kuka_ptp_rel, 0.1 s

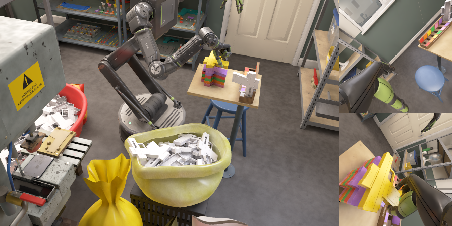R joints 45 28 -29 109 63 -85 -50, 510 -101 141, 47 -2 -88, 1 100 -1, 27, tips 14 17 124, 16 76 125, 6 44 65, -10 41 58, -21 39 52. L joints 90 89 -60 132 85 -85 42, 366 340 261, 0 0 -100, -100 0 0, 96, tips 15 12 123, 21 -106 124, 4 -106 125, -13 -107 122, -28 -104 102. Torso joints 333. Base. Camera 899 -1493 975, -34 68 -65, 88 48 4

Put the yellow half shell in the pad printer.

R: GRIP(13.0)
